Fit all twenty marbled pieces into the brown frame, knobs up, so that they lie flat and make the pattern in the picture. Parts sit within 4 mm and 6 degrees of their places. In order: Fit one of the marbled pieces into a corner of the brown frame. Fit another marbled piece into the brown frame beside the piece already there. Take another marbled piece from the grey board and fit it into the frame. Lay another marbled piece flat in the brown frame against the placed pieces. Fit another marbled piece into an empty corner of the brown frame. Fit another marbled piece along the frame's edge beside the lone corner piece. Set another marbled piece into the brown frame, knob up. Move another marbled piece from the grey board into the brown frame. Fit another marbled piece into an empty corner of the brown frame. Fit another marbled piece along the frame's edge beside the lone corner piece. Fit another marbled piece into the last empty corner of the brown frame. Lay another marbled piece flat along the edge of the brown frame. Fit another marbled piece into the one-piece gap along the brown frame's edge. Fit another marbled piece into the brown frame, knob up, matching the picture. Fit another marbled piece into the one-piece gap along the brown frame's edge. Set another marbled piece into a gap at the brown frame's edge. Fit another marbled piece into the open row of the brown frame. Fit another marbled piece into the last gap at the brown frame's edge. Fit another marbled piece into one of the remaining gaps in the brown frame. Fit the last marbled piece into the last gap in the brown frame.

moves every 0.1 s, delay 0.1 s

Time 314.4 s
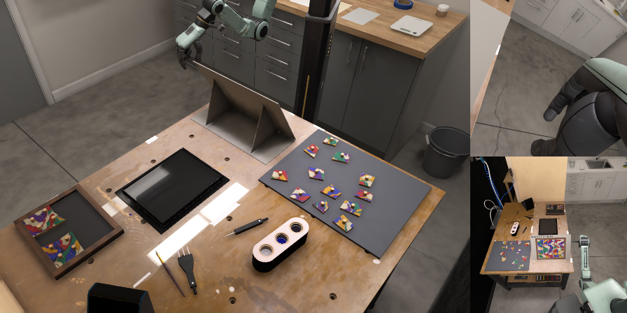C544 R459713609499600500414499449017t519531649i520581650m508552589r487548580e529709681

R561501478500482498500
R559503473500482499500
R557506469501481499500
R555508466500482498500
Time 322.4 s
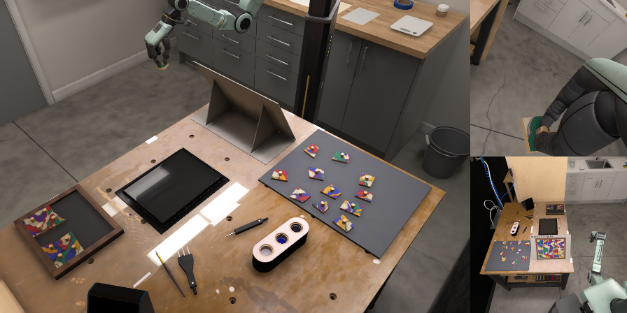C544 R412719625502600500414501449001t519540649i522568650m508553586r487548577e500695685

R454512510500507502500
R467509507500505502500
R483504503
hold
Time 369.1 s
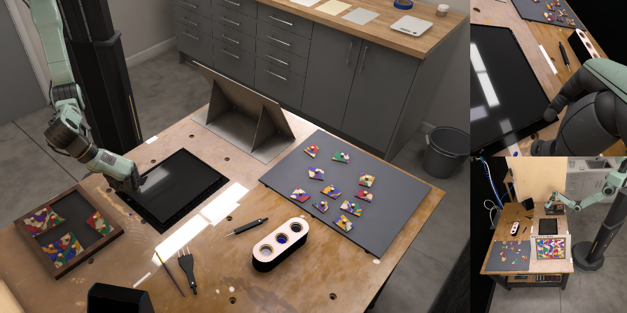C544 R419727452501600500599499487018t519530649i520581650m508553590r487548580e357698526

R550490535500504500500
R549491538500505500500
R547491540500505500500
R545492542500504500500
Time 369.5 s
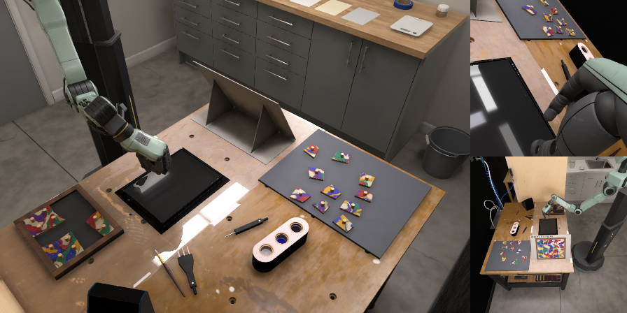C544 R442723469500600500598500480018t519530649i520581650m508553590r487548580e367701535

R543493544500504500500
R540494544500505499500
R531495536500504499500
R521497526500502500500
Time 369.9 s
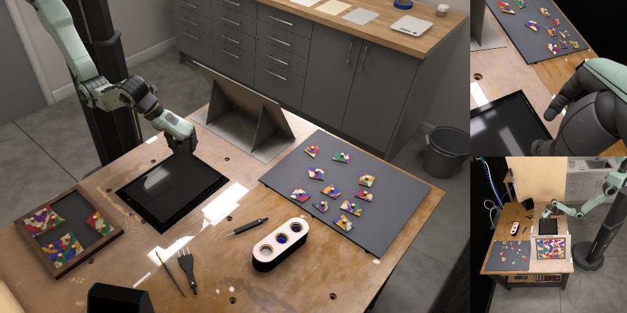C544 R459720487500600500596500473017t519530649i520581650m508553590r487548580e374703544

R510498514
hold
hold
hold
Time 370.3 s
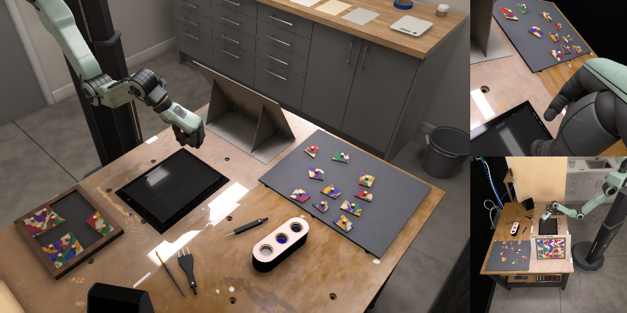C544 R461720491500600500596500472017t519530649i520581650m508553590r487548580e375703546

R500500500
B498500499
B496500496
B493500493
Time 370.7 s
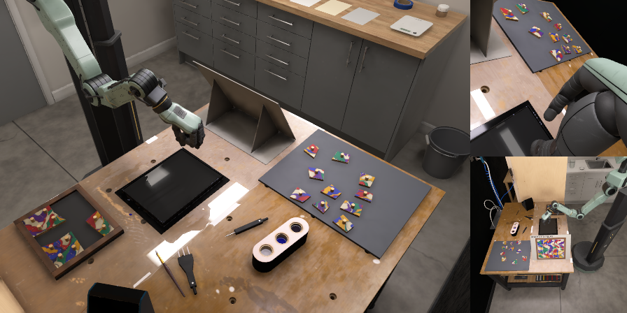C544 R461720491500600500596500472017t519530649i520581650m508553590r487548580e375703546

B490500491
B487500489
B484500487
B480500484
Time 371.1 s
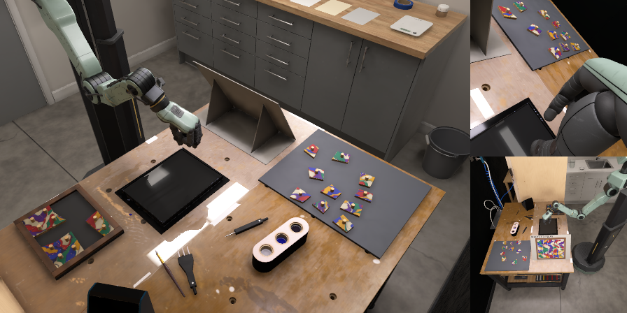C544 R459720492500600500595500469017t519530649i520581650m508553590r487548580e374703550

B478500481
B475501479
R500500500 B472501477
B470501476
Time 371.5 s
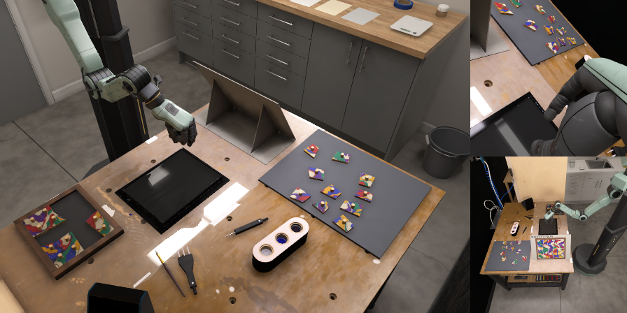C544 R454720495500600500593500463017t519530649i520581650m508553590r487548580e373703559

B467501473
B464501471
B462501469
B460501467
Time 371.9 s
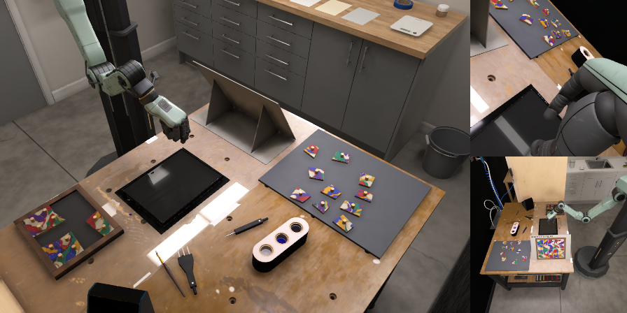C544 R447720500500600500589500454017t519530649i520581650m508553590r487548580e373703571

R499500500 B457501464
B455502462
B453502460
B451502460
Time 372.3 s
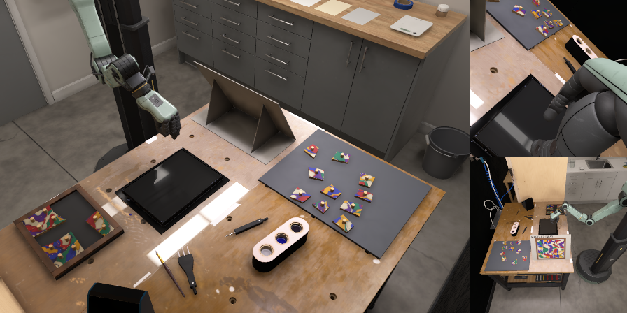C544 R439720507500600500583500444017t519530649i520581650m508553590r487548580e374703586

B448502458
B447502456
B445502455
B443503453
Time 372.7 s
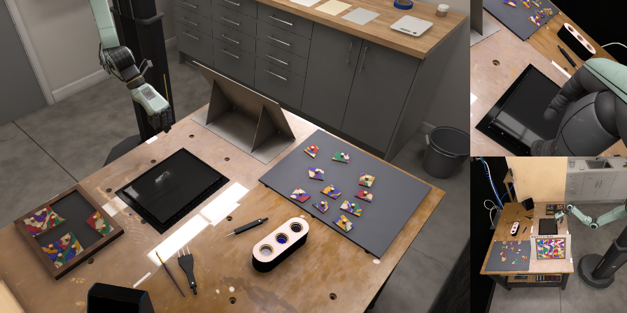C544 R432720517500600500575500433017t519530649i520581650m508553590r487548580e378703604

B442503451
R500500500500501500500 B441503452
B439503451
B438503449
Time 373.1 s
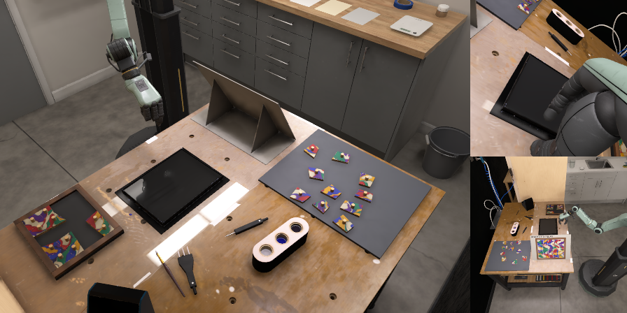C544 R424720528500600500562500422017t519530649i520581650m508553590r487548580e385703623

B437503449
B436503448
B435504446
B435504445
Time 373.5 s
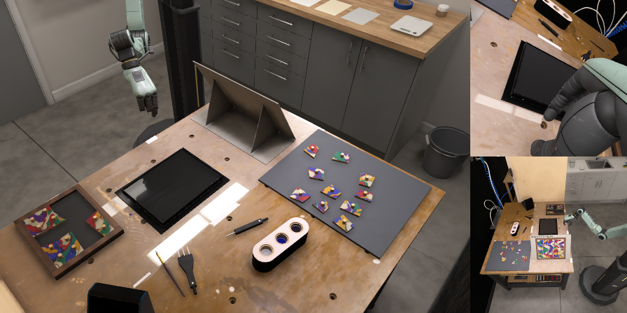C544 R419720542500600500548500412017t519530649i520581650m508553590r487548580e396703642

B434504447
B434504447
B434504447
B434504447
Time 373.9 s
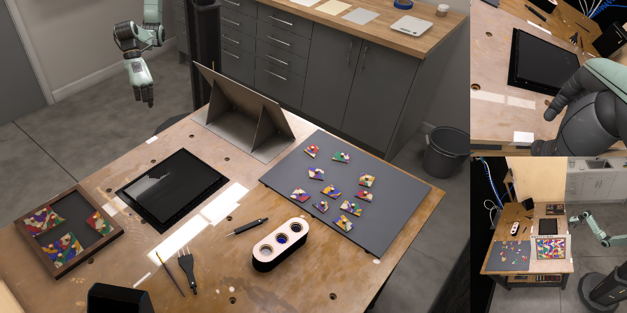C544 R416720557500600500533500405017t519530649i520581650m508553590r487548580e411703659

B433504446
B433504446
B434504447
B434503447
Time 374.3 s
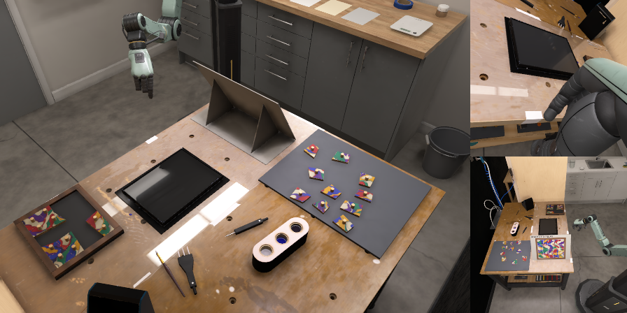C544 R415720573500600500516500401017t519530649i520581650m508553590r487548580e428703674

B435503448
B436503447
B437504448
B438503449
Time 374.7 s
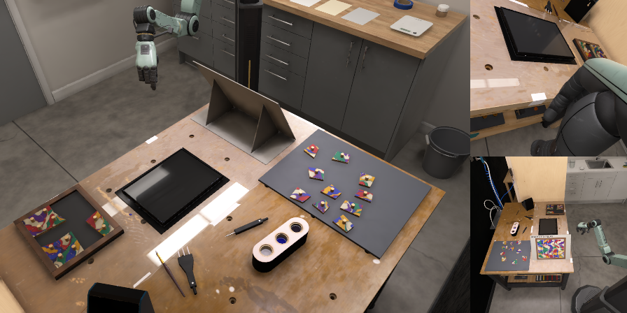C544 R417720588500600500499500400017t519530649i520581650m508553590r487548580e447703686

B439503452
B440503451
B441503452
B442503454
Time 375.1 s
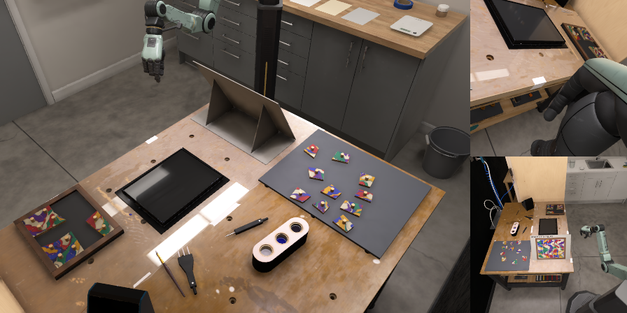C544 R422720601500600500483500401017t519530649i520581650m508553590r487548580e467703693

B444503456
B446502458
B448502460
B449502459
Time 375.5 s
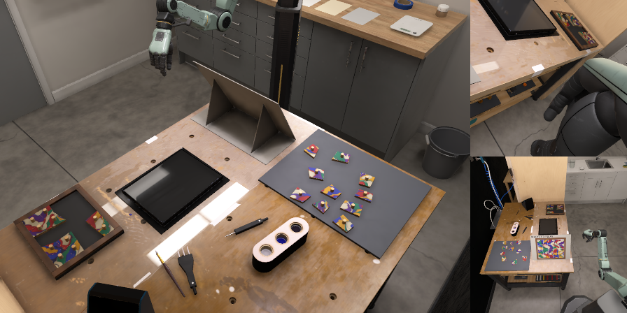C544 R428720612500600500469500405017t519530649i520581650m508553590r487548580e485703697

B452502461
B454502463
B456502466
B458502468
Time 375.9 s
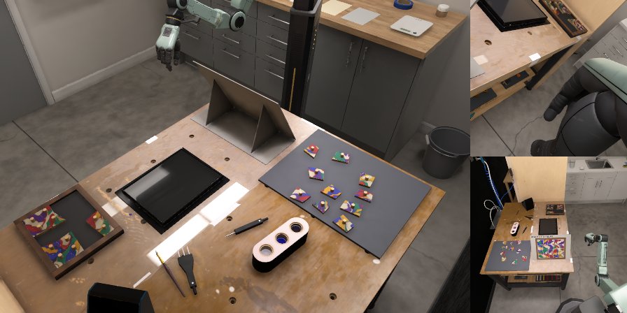C544 R433720622500600500457500410017t519530649i520581650m508553590r487548580e501703698

R500500499 B460501470
B463501472
B466501473
B468501476
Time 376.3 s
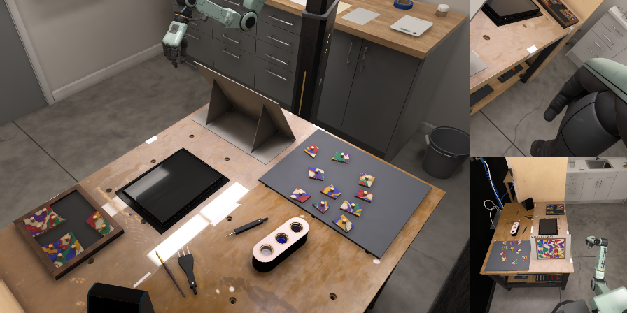C544 R439720628500600500449500414017t519530649i520581650m508553590r487548580e514703698

B471501479
B473501480
B476500483
R500500500 B479500486
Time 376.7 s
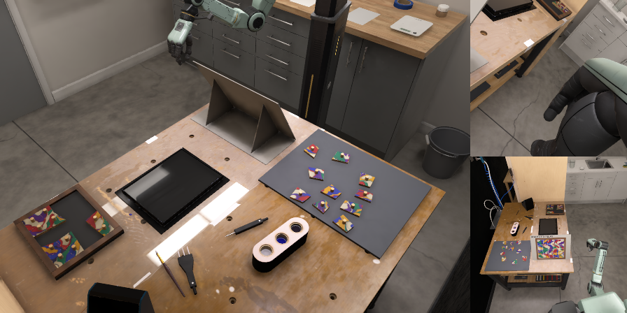C544 R444720632500600500443500418017t519530649i520581650m508553590r487548580e523703697

R500500499 B482500486
B485500487
R500500500500499500500 B488500490
R500500501 B491500491
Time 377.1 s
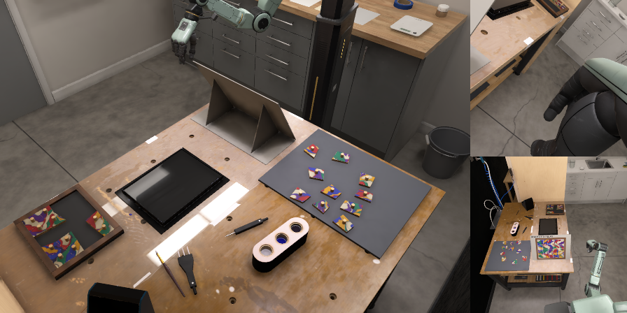C544 R447720633500600500441500420017t519530649i520581650m508553590r487548580e529703695

B493500493
B496500495
hold
hold
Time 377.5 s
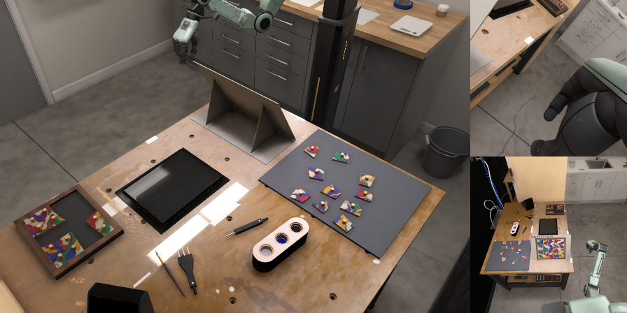C544 R448720634500600500440500420017t519530649i520581650m508553590r487548580e530703695

R509497493500501500500 B500500500
R522494484500503500500
R536494475500505500500
R547495470500506500500
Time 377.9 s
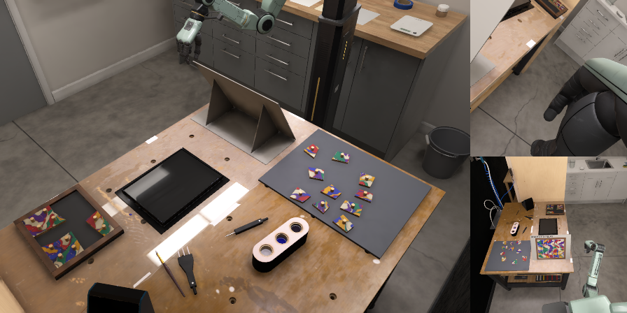C544 R457718628500600500436500423017t519530649i520581650m508553590r487548580e535705692

R551496470500506500500
R552497472500506499500
R553497475500506499500
R552498477500506500500
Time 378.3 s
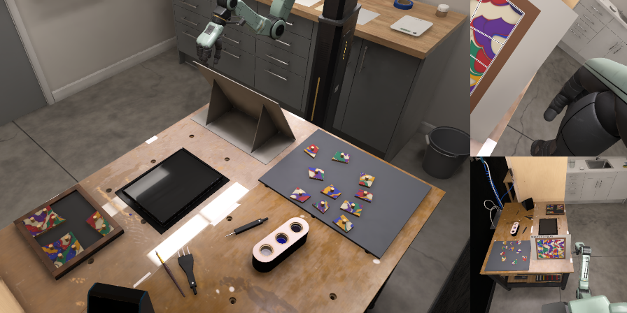C544 R480716615500600499429499430017t519530649i520581650m508553590r487548580e549710688

R543499483501505499500
R531499489501503499500
R515499495
R504500499
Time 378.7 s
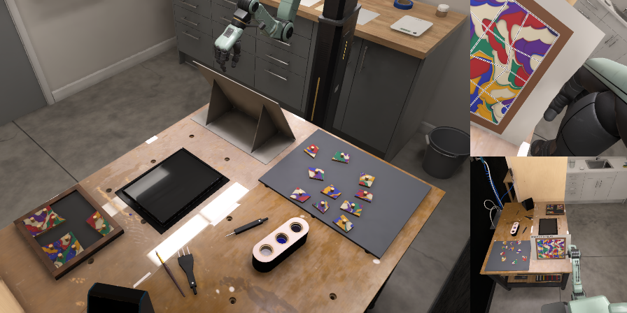C544 R495716609499600500425500434017t519530649i520581650m508553590r487548580e556712686

hold
hold
hold
B495500493
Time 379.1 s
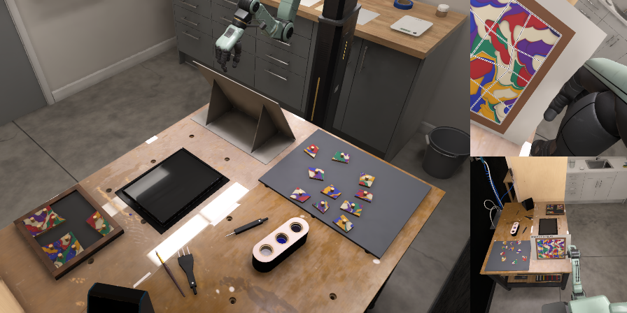C544 R495716610500600500425500434017t519530649i520581650m508553590r487548580e556712686

B485500481
R500499500 B475501469
B468501459
B462501453
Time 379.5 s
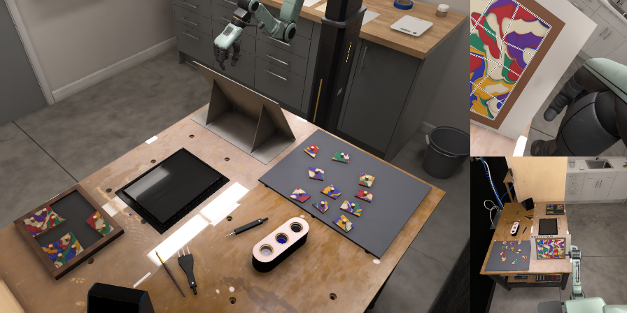C544 R493716614500600500419500441017t519530649i520581650m508553590r487548580e561711685

R500500500500501500500 B458502447
B458502444
B460502448
B464501453
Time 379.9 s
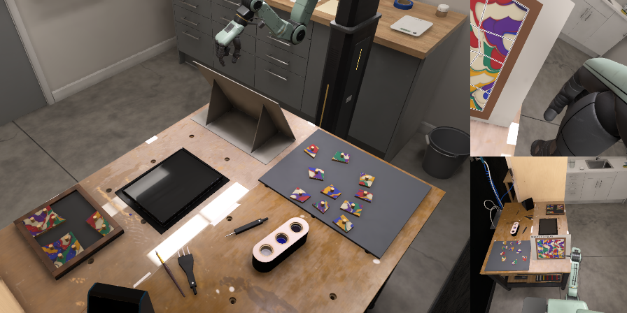C544 R493716622500600500410500456017t519530649i520581650m508553590r487548580e572711680

B470501461
B479501472
B489500485
R499500500 B495500496
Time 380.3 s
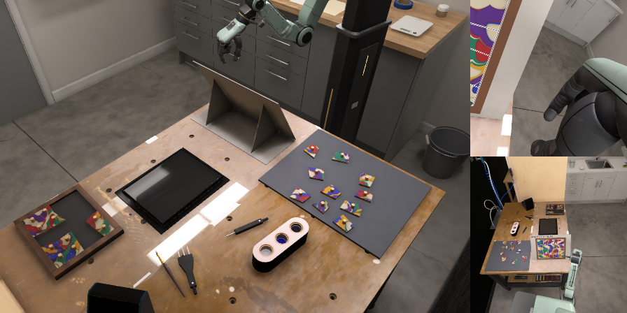C544 R494716625500600500407500464017t519530649i520581650m508553590r487548580e578711676

B494500499
B489500499
B482500499
R502500498 B475500500
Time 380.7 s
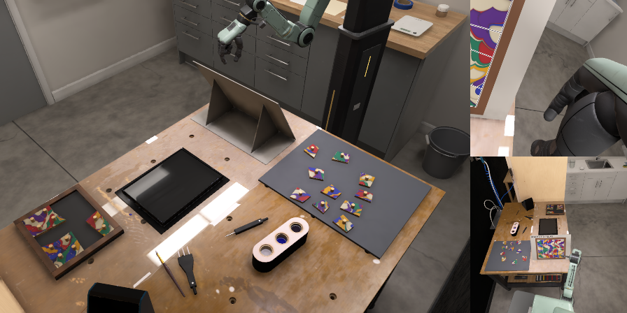C544 R496716622500600500407500464017t519530649i520581650m508553590r487548580e581711672

B469500501
B464500501
B459500501
B454500501
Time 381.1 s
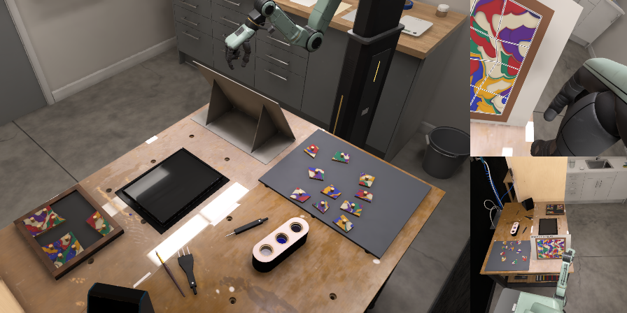C544 R506716609500600500407500464017t519530649i520581650m508553590r487548580e590711659

B449500501
B446500501
B443500501
B441500501
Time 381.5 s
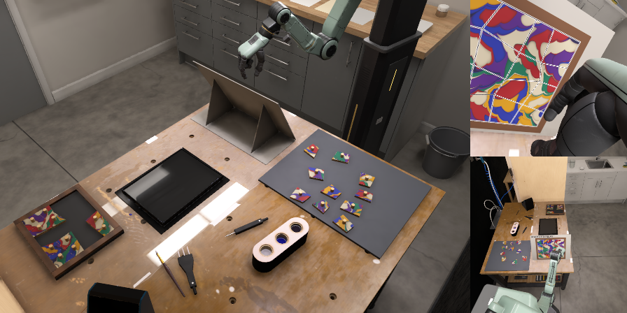C544 R520716589500600500407500464017t519530649i520581650m508553590r487548580e604711640

B439500500
B437500500
B437500500
B437500501
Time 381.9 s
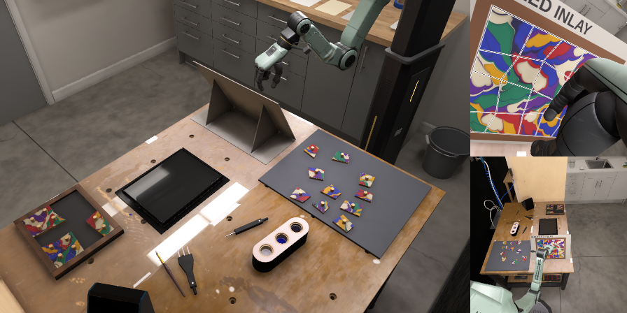C544 R537716566500600500407500464017t519530649i520581650m508553590r487548580e621711617

B438500501
B439500500
B441500500
B444500500
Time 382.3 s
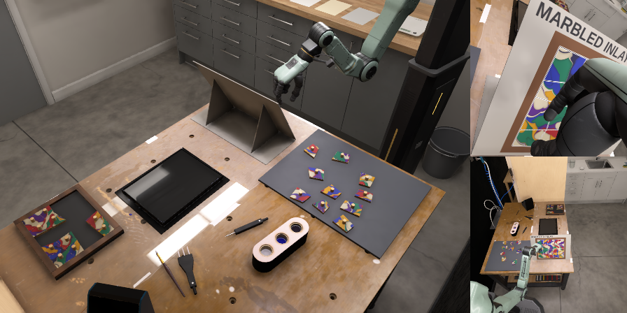C544 R553716544500600500407500464017t519530649i520581650m508553590r487548580e637711595

B448500500
B452500500
B456500501
B460500501
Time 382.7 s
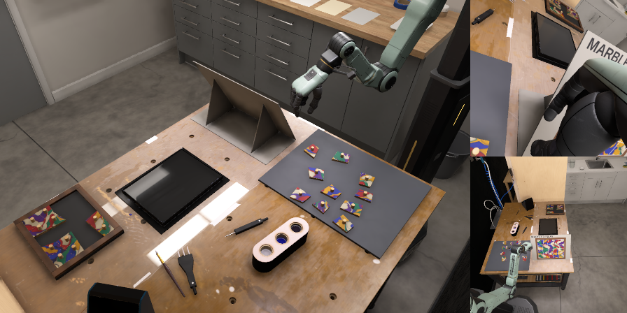C544 R566716526500600500407500464017t519530649i520581650m508553590r487548580e650711577

B465500500
B471500500
B478500500
B484500500
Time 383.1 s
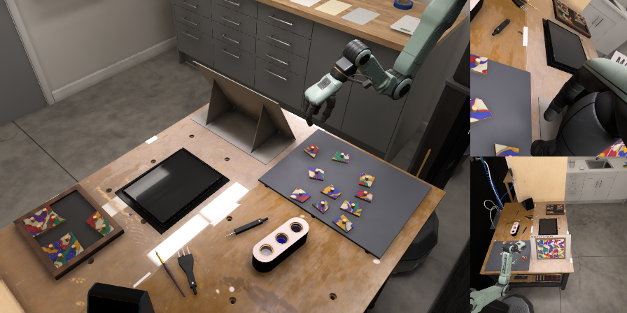C544 R574716515500600500407500464017t519530649i520581650m508553590r487548580e658711566

B490500500
hold
hold
hold
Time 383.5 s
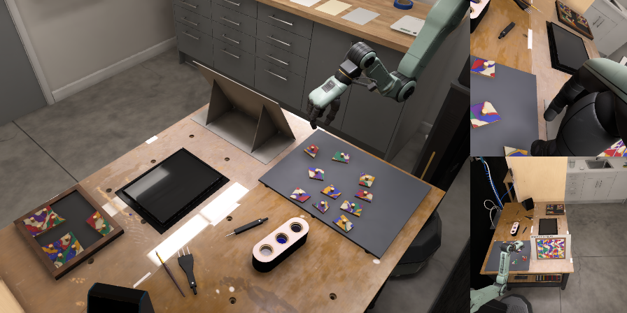C544 R576716513500600500407500464017t519530649i520581650m508553590r487548580e659711564

hold
hold
hold
R499502487500501500500
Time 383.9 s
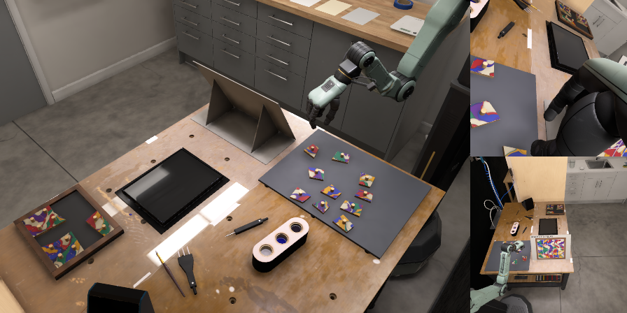C544 R576716513500600500407500464017t519530649i520581650m508553590r487548580e659711564

R497504473500502500500
R497506456500503500500
R498508444500504500500
R501509440500505501500
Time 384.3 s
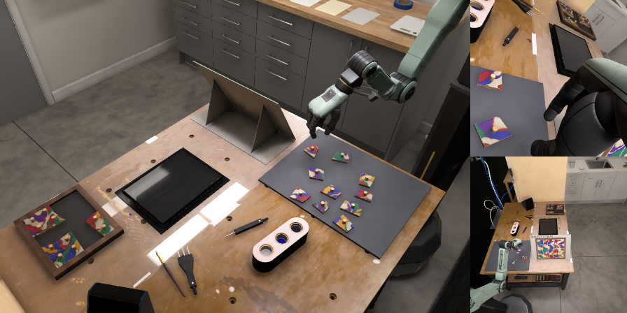C544 R574719495501600500405501468017t519530649i520581650m508553590r487548580e657707555

R504510441500505501500
R507511442499504501500
R509512442499504501500
R511514442499504501500
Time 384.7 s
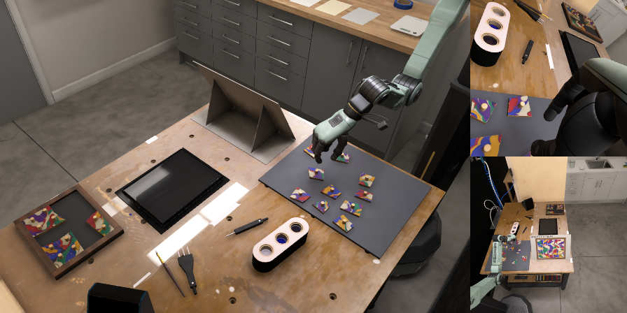C544 R577724469501600501403501475017t519530649i520581650m508553590r487548580e656700540

R513515442499504501500
R515517447499504501500
R515518452499504501500
R515521458499503501500
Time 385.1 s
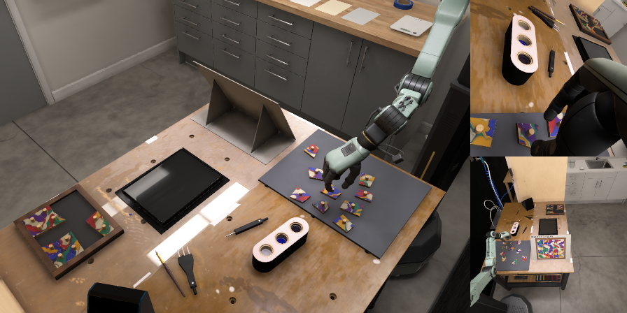C544 R583731445500600501402501481017t519530649i520581650m508553590r487548580e657690526

R514523465499502501500
R510524476
R505523487499501500500
R502517496
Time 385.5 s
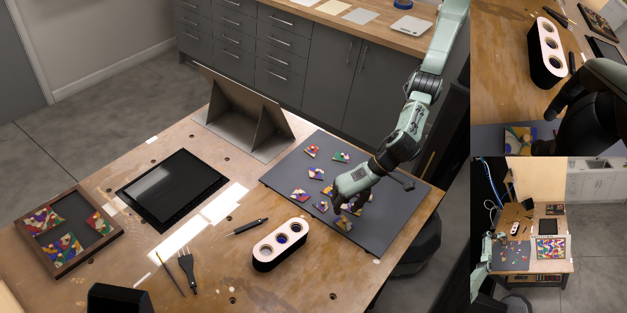C544 R587742434500600501401500483017t519530649i520581650m508553590r487548580e658683518

R500507500
hold
hold
R500501500i500499500
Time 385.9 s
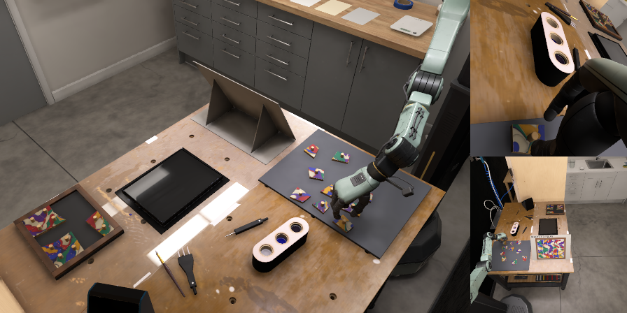C544 R587744434500600500401500484017t519530649i520581650m508553590r487548580e658683518

R500506500t500503500i500496500
R501511500t500504500i500495500
R501512500t500505500i500494500
R501510500t500504500i501494500
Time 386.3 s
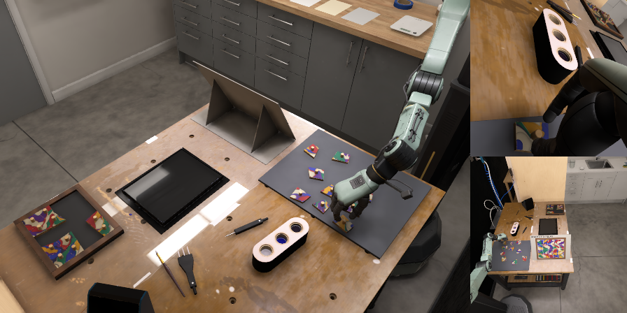C544 R587748434500600501401500484011t520534649i521577650m508553590r487548580e658682518

R500507500t500504500i501494500
R500505500t500504500i501494500
Rt500504500i501494500
Rt500504500i501494500
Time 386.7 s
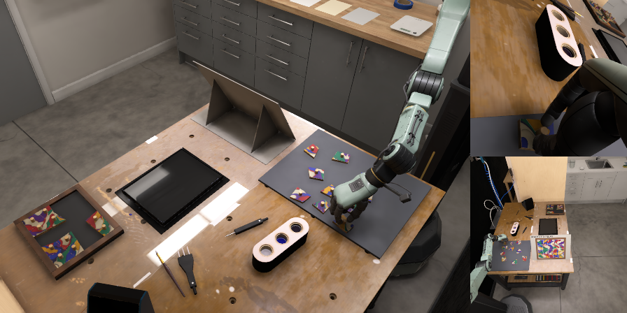C544 R587750434500600500401500484003t520539649i522569651m508553590r487548580e658682517

Rt500504500i501494500
Rt500501500i500497499
Rt500501499m500500498r500501499
Rm500500497r500501498
